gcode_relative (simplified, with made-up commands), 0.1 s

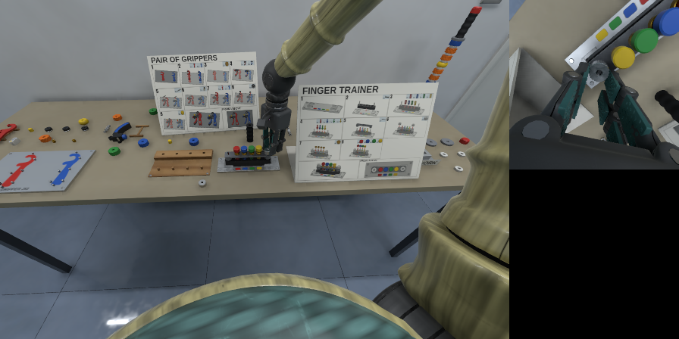R 620 -240 76, 1 1 -100, 94 34 1, 24. Base. Head -17 46. Camera 127 -24 511, 67 -20 -72, -29 -96 0

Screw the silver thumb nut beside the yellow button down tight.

G91 G1 X-4.8 Y0.1 Z0.3 A0.1 B0.0 C-12.9 S20.8
